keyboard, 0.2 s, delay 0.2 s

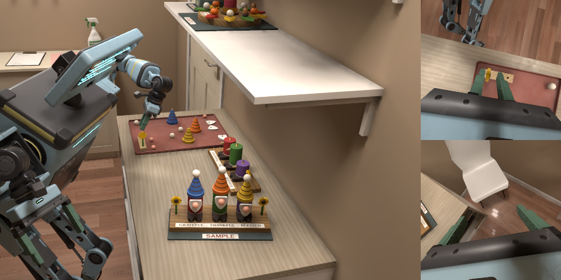R -312 653 689, 50 82 -28, -48 0 -88, 110. L -263 798 1583, -41 90 -12, -26 1 96, 26. Base. Camera 920, 2 48 88, 100 -5 0

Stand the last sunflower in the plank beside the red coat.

L> f12
